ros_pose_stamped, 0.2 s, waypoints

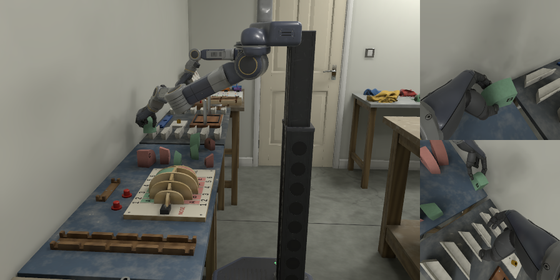R 414 -456 201, -24 -8 -97, 91 34 -26, 61, tips 15 9 125, 23 84 125, 6 85 125, -10 40 66, -21 39 60. L 575 -241 106, -6 -49 -87, -99 11 0, 34, tips 15 -21 124, 23 -70 125, 7 -70 125, -10 -41 58, -21 -40 53. Base. Camera 111 1568 553, 8 -96 -27, -100 -9 -1
right_pose: {position: {x: 0.4137, y: -0.4563, z: 0.2011}, orientation: {x: -0.567, y: -0.814, z: 0.105, w: 0.076}}
right_gripper: {position: 0.0607}
right_thumb: {thumb_x: 0.0152, thumb_y: 0.0086, thumb_z: 0.1247}
right_index: {index_x: 0.0233, index_y: 0.0840, index_z: 0.1254}
right_middle: {middle_x: 0.0061, middle_y: 0.0846, middle_z: 0.1254}
right_ring: {ring_x: -0.0097, ring_y: 0.0399, ring_z: 0.0661}
right_little: {little_x: -0.0211, little_y: 0.0386, little_z: 0.0596}
left_pose: {position: {x: 0.5750, y: -0.2411, z: 0.1058}, orientation: {x: 0.646, y: -0.719, z: 0.170, w: 0.192}}
left_gripper: {position: 0.0344}
left_thumb: {thumb_x: 0.0151, thumb_y: -0.0208, thumb_z: 0.1242}
left_index: {index_x: 0.0234, index_y: -0.0703, index_z: 0.1254}
left_middle: {middle_x: 0.0066, middle_y: -0.0703, middle_z: 0.1247}
left_ring: {ring_x: -0.0100, ring_y: -0.0408, ring_z: 0.0577}
left_little: {little_x: -0.0214, little_y: -0.0399, little_z: 0.0526}
base: {forward: 0.0000, left: 0.0000, turn_left: 0.000}

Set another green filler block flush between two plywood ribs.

right_pose: {position: {x: 0.4139, y: -0.4565, z: 0.2015}, orientation: {x: -0.567, y: -0.814, z: 0.105, w: 0.076}}
right_gripper: {position: 0.0620}
right_thumb: {thumb_x: 0.0145, thumb_y: 0.0081, thumb_z: 0.1247}
right_index: {index_x: 0.0233, index_y: 0.0833, index_z: 0.1253}
right_middle: {middle_x: 0.0061, middle_y: 0.0848, middle_z: 0.1254}
right_ring: {ring_x: -0.0098, ring_y: 0.0406, ring_z: 0.0654}
right_little: {little_x: -0.0212, little_y: 0.0391, little_z: 0.0594}
left_pose: {position: {x: 0.5745, y: -0.2416, z: 0.1483}, orientation: {x: 0.647, y: -0.718, z: 0.168, w: 0.192}}
left_gripper: {position: 0.0201}
left_thumb: {thumb_x: 0.0161, thumb_y: -0.0316, thumb_z: 0.1223}
left_index: {index_x: 0.0227, index_y: -0.0650, index_z: 0.1244}
left_middle: {middle_x: 0.0063, middle_y: -0.0652, middle_z: 0.1234}
left_ring: {ring_x: -0.0102, ring_y: -0.0409, ring_z: 0.0575}
left_little: {little_x: -0.0214, little_y: -0.0409, little_z: 0.0514}
base: {forward: 0.0002, left: -0.0008, turn_left: 0.000}
